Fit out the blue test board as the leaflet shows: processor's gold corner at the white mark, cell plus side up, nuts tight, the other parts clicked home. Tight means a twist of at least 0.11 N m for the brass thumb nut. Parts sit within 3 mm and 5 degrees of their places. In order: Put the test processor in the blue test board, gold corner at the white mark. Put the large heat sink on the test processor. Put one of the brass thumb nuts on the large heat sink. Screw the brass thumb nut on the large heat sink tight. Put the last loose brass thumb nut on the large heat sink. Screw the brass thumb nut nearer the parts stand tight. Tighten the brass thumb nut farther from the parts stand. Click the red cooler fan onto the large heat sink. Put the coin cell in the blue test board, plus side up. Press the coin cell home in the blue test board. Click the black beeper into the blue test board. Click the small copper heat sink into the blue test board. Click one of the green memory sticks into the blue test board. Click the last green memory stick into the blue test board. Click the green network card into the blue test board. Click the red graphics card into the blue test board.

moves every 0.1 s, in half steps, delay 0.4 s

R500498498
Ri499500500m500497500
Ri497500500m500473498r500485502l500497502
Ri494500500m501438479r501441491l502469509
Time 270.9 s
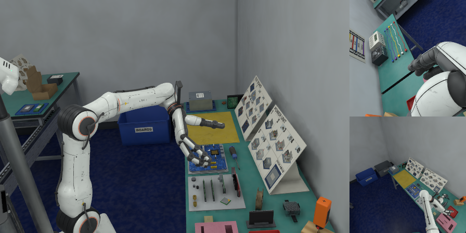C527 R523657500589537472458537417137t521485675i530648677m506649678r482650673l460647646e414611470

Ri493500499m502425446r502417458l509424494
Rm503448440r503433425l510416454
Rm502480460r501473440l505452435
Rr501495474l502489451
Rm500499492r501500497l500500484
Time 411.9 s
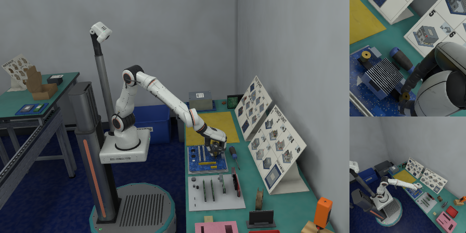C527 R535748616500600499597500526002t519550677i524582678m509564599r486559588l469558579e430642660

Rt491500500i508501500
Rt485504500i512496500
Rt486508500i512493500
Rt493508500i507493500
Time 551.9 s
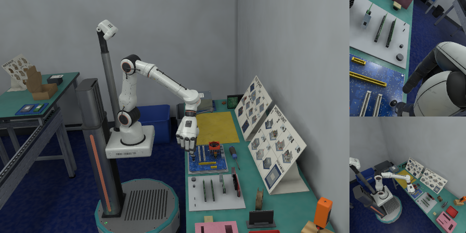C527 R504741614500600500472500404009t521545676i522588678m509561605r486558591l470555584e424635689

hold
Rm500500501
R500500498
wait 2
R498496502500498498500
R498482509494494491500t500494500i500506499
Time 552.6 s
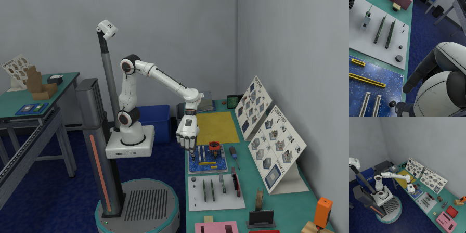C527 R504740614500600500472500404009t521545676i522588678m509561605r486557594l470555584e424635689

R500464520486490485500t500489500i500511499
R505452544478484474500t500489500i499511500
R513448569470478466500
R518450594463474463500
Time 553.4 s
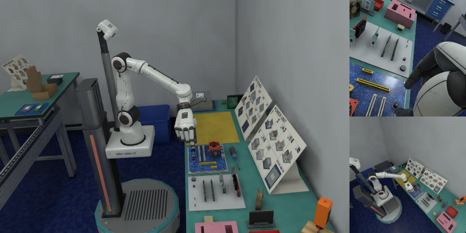C527 R507731622520597485484488402026t521533676i521599678m509562606r486557594l470555584e406633698

R540484618471476488500
R541486616477478497500
R544486617483480506500
R543488615486480509500
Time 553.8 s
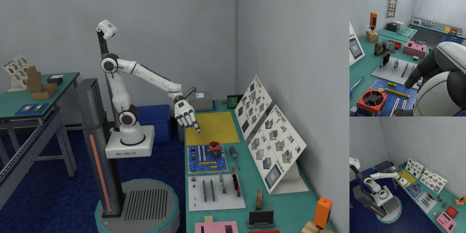C527 R514722645545582465496462408027t521532676i521600678m509562606r486557594l470555584e393634698

R544488617486480511500
R544490619486480513500
R544492617486480513500
R544494617486480511500
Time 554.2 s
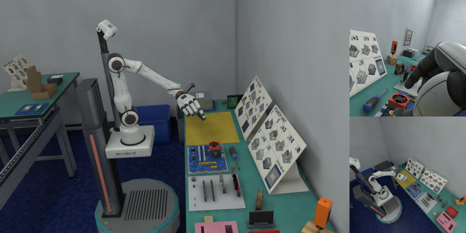C527 R523717671554573457508445417027t521532676i521600678m509562606r486557594l470555584e402633696

R543496615488482511500
R544498619486480511500
R542500618486480511500
R542502618486480511500
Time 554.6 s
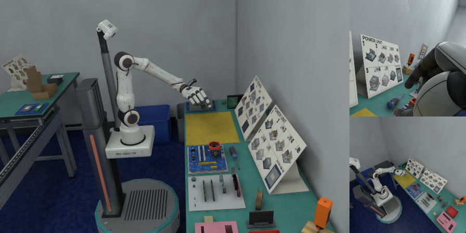C527 R533715697553572456525437426027t521532676i521600678m509562606r486557594l470555584e414633703

R541502616486482511500
R541504616486482513500
R541506616486480513500
R543508615489480517500
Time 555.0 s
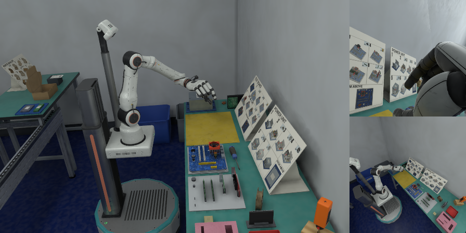C527 R542714723553572455539432438027t521532676i521600678m509562606r486557594l470555584e425636714

R543510613492480520500
R545510613498478529500
R545512613504478536500
R546516607511478541500
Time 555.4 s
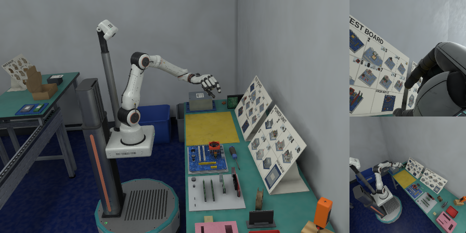C527 R551715749552572453553430452027t521532676i521600678m509562606r486557594l470555584e434642726

R545522603514476544500
R541524587518476543500
R537530576521478542500
R534536562523480540500
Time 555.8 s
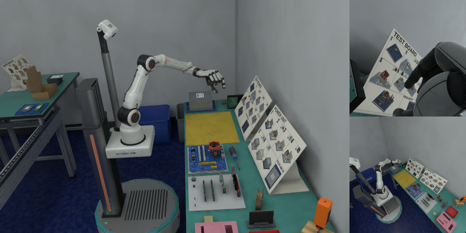C527 R561718774542580457573442463028t521532676i521600678m509562606r486557594l470555584e442650737

R529550547525478540500
R520558528524482534500
R511550512516490517500
R503536503
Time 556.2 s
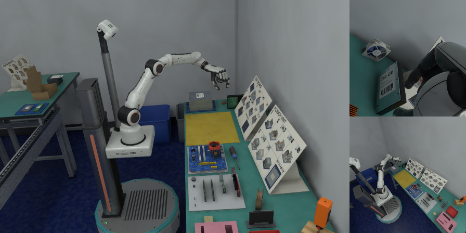C527 R568725795517594471592474471028t521532676i521600678m509562606r486557594l470555584e453663745

R498516498
hold
hold
hold
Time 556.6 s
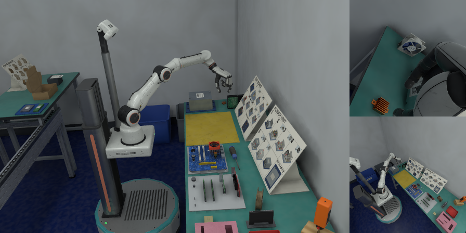C527 R572737804497599485598500480028t521532676i521600678m509562606r486557594l470555584e462673747

hold
hold
R499496496
hold
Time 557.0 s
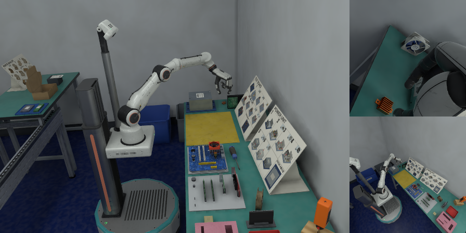C527 R572739804498599486598500481028t521532676i521600678m509562606r486557594l470555584e462672746

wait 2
R495516497
R493534495
R493546495
R495550495500502500500
R495548497
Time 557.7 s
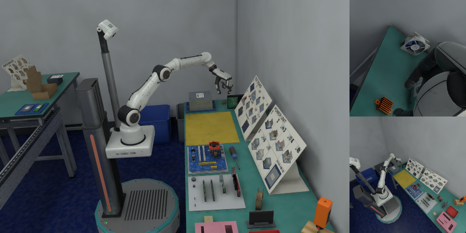C527 R572739804498599486598500481028t521532676i521600678m509562606r486557594l470555584e462672746

R497540497500500500500
R498528498
R497522497
R498512498
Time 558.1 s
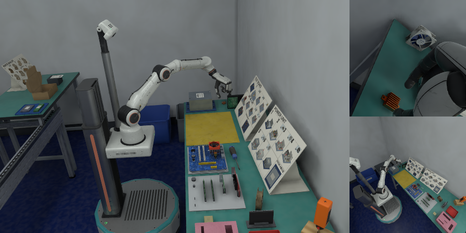C527 R571748803497599486598500480028t521532676i521600678m509562606r486557594l470555584e462672746

hold
hold
hold
Rt500505500i500495500
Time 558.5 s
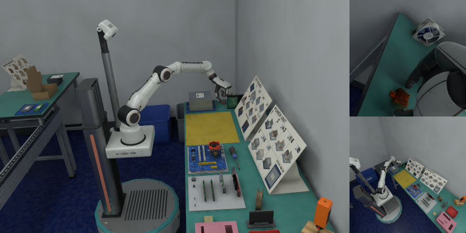C527 R571756803497599486598500480028t521532676i521600678m509562606r486557594l470555584e462673747

hold
Rt500505500i500495500
Rt500504500i500495500
Rt500504500i500495500
Rt500504500i500495500
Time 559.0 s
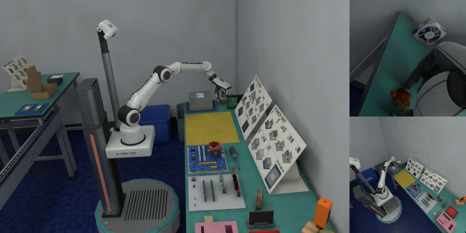C527 R571757803497599486598500480024t521535676i522598678m509561606r486557594l470555584e462674747

Rt500504500i500495500
Rt500504500i500494500
Rt500501500i500498500
Rt501507498i501492497m500500498r500500498l500500499
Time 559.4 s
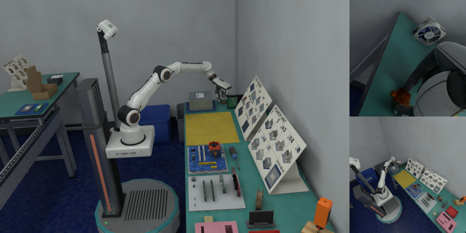C527 R571757803497599486598500480015t521540677i522592678m509561606r486557594l470555584e462674747

Rt501514496i502486495m500499495r500500496l500500496
Rt502518495i503483494r500500496l501500496
Rt501517495m500500495r500500496l501501496
Rt501517495m500500495r500500496l501501496
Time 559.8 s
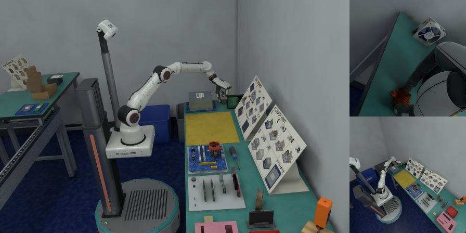C527 R571756803497599486598500480013t521541677i522590679m509561606r486557594l470555584e462673747

Rm500500495r500500496
Ri502483495m500500496r500501496l500501497
Rm500500496r499501496l500501497
R498490498m500500496r499501496l500501497
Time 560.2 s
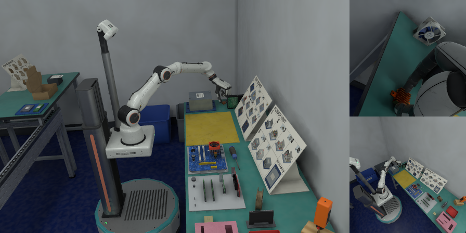C527 R571757803497599486598500480011t521543676i522588678m509561600r486557589l470556579e462674747

R498478498m500501496r499501497l500501497
R498468498
R500466498m500502498r500502498l500501498
R500466498
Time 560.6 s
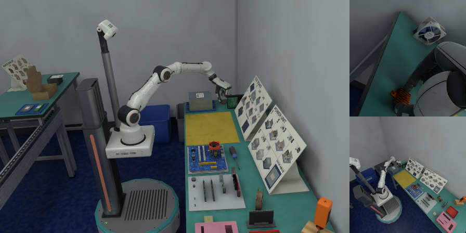C527 R571757803497599486598500480011t521543676i522588678m510561594r486558583l470558575e462674747

R497462497
R497456497m500501499r499502499
R498454498
R498454498
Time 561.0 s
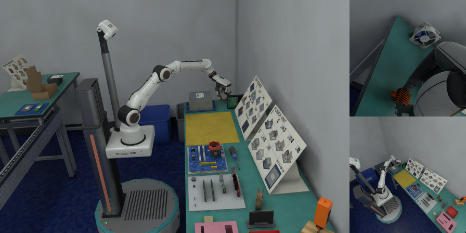C527 R571751803497599486598500480012t521543676i522588678m510563590r486559580l469559572e462672746

R498452498
R496446493504500499500
R493438485512500497500
R490432472519498494500
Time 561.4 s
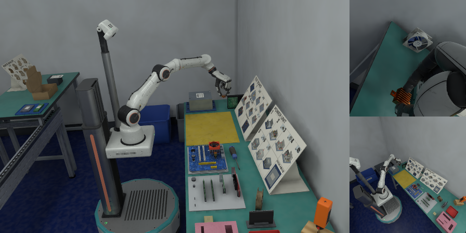C527 R571742803497599486598500480012t521543676i522588678m510564589r485561579l469559572e461671746

R483438459525498493500
R477446450529498492500
R471452435530498489500
R467458423530498489500
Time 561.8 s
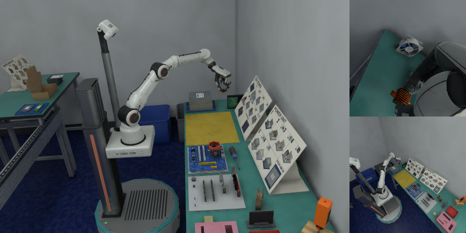C527 R570730801499600492598499480012t521543676i522588678m510564589r485561579l469559572e459666743

R465464415531498491500
R460470402529496492500
R453474389529496492500
R452478382523498493500
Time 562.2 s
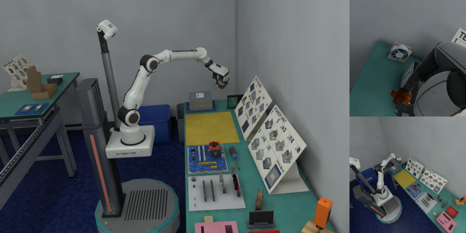C527 R566719790507599513598496482012t521543676i522588678m510564589r485561579l469559572e446648727

R451484380515498495500
R452490382508498498500
R452494383502498500500
R453498385498496500500
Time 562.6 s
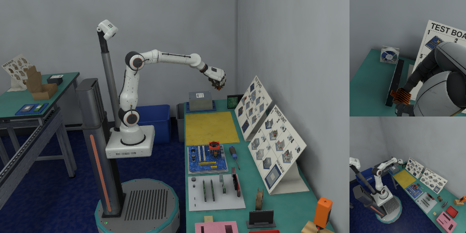C527 R557712770513593535598492483012t521543676i522588678m510564589r485561579l469559572e427636708

R453502385
R453506385498496500500
R453510385
R455512387497496503500
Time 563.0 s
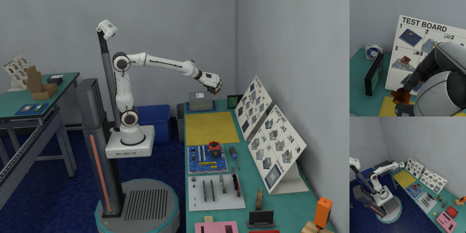C527 R547711745516590540598489484012t521543676i522588678m510564589r485561579l469559572e408633698

R454514383497496503500
R453516385498496500500
R453520387498496500500
R455524387498494502500
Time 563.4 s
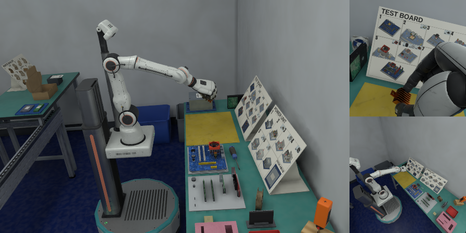C527 R537712720517590540598488486012t521543676i522588678m510564589r485561579l469559572e395633698

R455526387497494503500
R455528387493496504500
R456530391485496505500
R456536393477496509500
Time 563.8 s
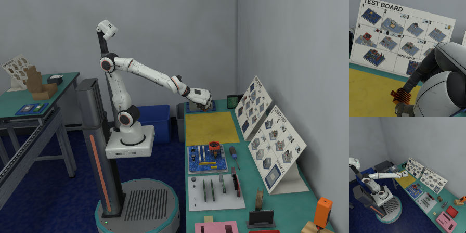C527 R527716695517590540598486488012t521543676i522588678m510564589r485561579l469559572e391634703

R457540397470496511500
R460546400464496512500
R461552406458496515500
R466564419454496516500
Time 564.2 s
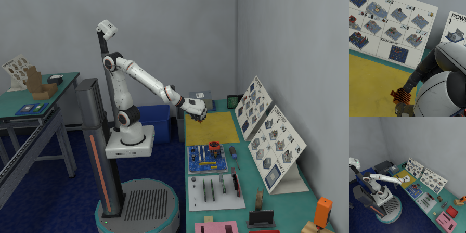C527 R517722670516593533599486491012t521543676i522588678m510564589r485561579l469559572e396633705

R475570440454496516500
R487562466464496512500
R495546487477496507500
R499524496488498503500
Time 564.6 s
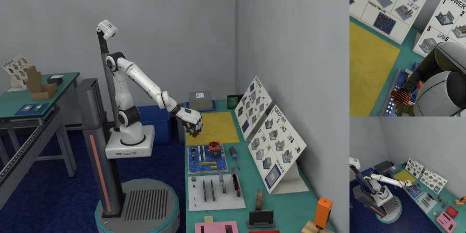C527 R507734647507599508600493496012t521543676i522588678m510564589r485561579l469559572e400633703

R502508500
hold
hold
hold
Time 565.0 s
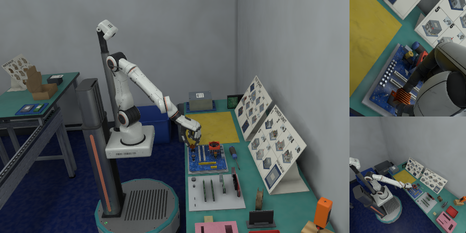C527 R504746639500599487600500498012t521543676i522588678m510564589r485561579l469559572e401633702

hold
R500498502
R501500504
R500500502
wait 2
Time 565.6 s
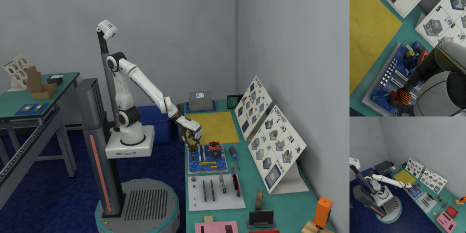C527 R504746639500599486600499498012t521543676i522588678m510564589r485561579l469559572e402633701

hold
R500500500t503517496
R500504500
R498508502500502500500
R498508502
R500506502
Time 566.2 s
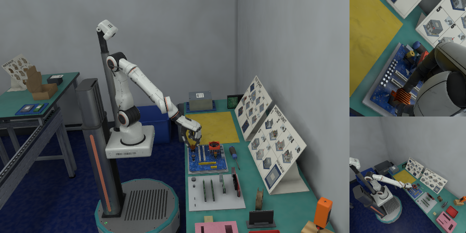C527 R505747640500599486600500498012t521543676i522588678m510564589r485561579l469559572e402633701

R500506502500502498500
R498506500
R498506500
R498506500
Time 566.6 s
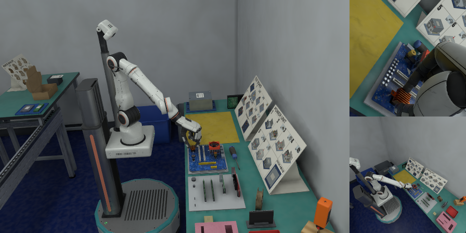C527 R505748640500599486600500498012t522543676i522588678m510564589r485561579l469559572e402633701

R500506500
R500506500
R500506500
R500504500t501517495
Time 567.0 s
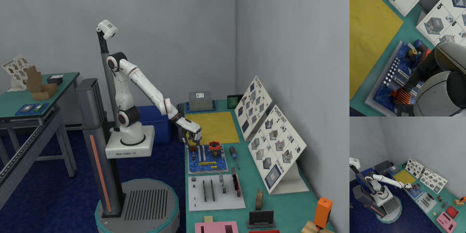C527 R505750640501599486600499497012t522543676i522589678m510564589r485561579l469559572e402633701

R500504500
R498506500
R498506500
R498506502
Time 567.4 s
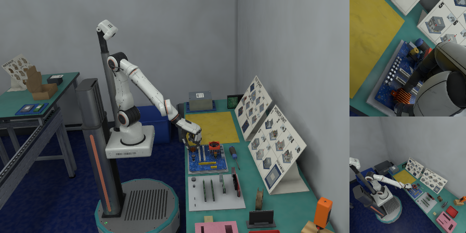C527 R505751640501599486600499497012t522543676i522589678m510564589r485561579l469559572e403633700

R500506502
R500500500
hold
hold
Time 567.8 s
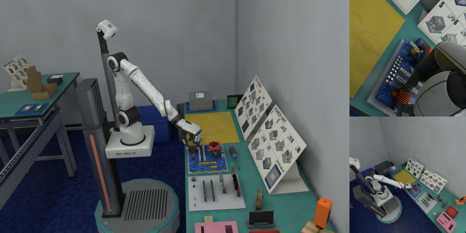C527 R505752640501599486600499497012t522543676i522589678m510564589r485561579l469559572e404633700

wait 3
Rt501511497i502489497
Rt500503499i500497499
Rt500499500i500501500
Rt500499500i500501500
Rt500498500i500502500
Rt500498500i500503500
Rt500498500i499504500
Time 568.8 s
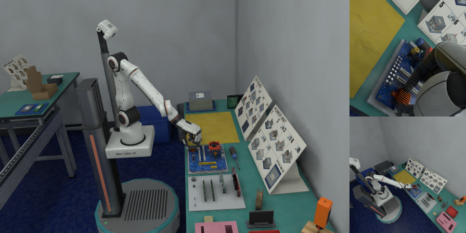C527 R505752640501599486600499497014t521542676i522589678m510564589r485561579l469559572e404633700

Rt500499500
R500496502i499505501
R501482504
R501466504i499505501
R500454502496500499500i500502500m500500503r500499502l500499502
R499442496489500498500i500499500m500497506r500498506l501498505
R499428478474500493500m499498511r501495507l501497508
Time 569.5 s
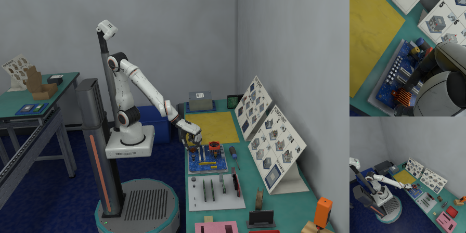C527 R504752640501599486600499497017t521539676i521591677m510564589r485561579l469559572e403633700

R502418454461500490500m499499505r500498508l501499505
R505426429457500489500m499500503r500500505l500499503
R507438408463502490500m500500503r500501505l501500502
R506454396478502493500r500500503l501500502
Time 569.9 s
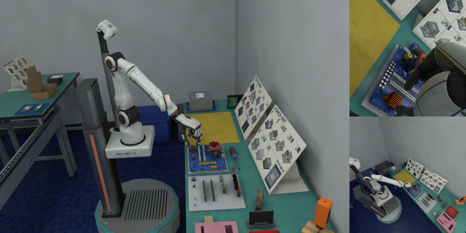C527 R505742640502598482600498497019t521539676i521595678m510563592r485560582l469558574e398633704

R507466390493502495500m500500503r500500503l501500502
R509474381499502496500m500500503l500500503
R509480379501500496500m500500503
R510488375503500495500m500500503l500500502
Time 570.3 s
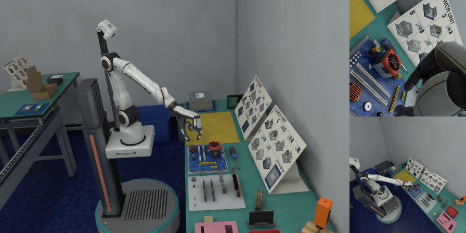C527 R506726624509589455599489498018t521539676i521595678m509561599r486558591l469556580e391635709

R509496373505502495500m499501503
R511506371509502496500
R512514377516502499500m500501501
R512524395525502501500
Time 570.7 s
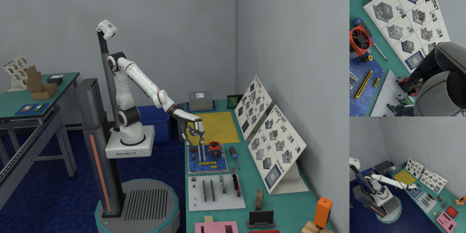C527 R508719599512588453599486498018t521539676i521595678m509561603r486558593l469556584e404633699

R510530414531500501500
R508538425533500503500
R507550437535502503500
R506558454533502503500
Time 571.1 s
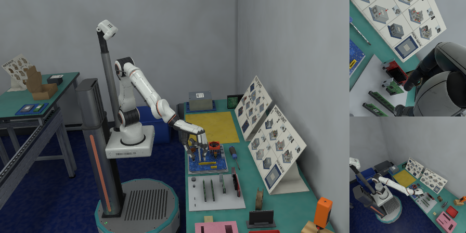C527 R510721572513592462599485496018t521539676i521594678m509562605r486558594l469556585e418636677

R504554472523500503500
R504544491513500501500
R502524500
hold
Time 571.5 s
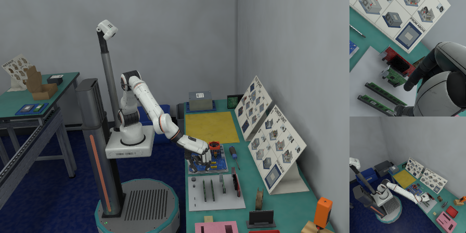C527 R512730556510599488599489492018t521539676i521594678m509562605r486558594l469556585e428649652

hold
hold
hold
hold
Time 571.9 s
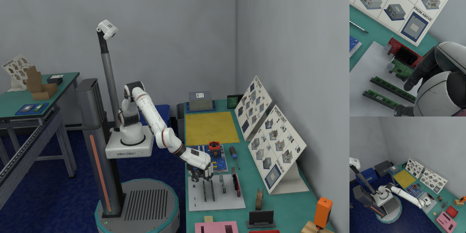C527 R513740552508600500599492491018t521539676i521594678m509562605r486558594l469556585e432658641

R498496502
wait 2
R498498502
hold
R500504502t500504500i500494500
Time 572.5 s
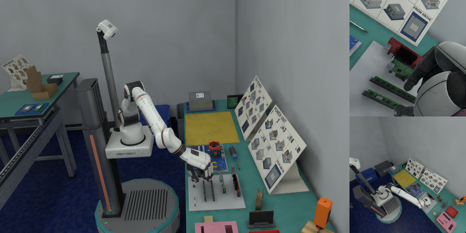C527 R513740552508600500599492491018t521539676i521594678m509562605r486558594l469556585e432658642

R502520502500500498500i501494500
R507536503t500504500i501493499
R507542503t500503500i501495499
R504538501t500503500i500497500
R502530502t500503500
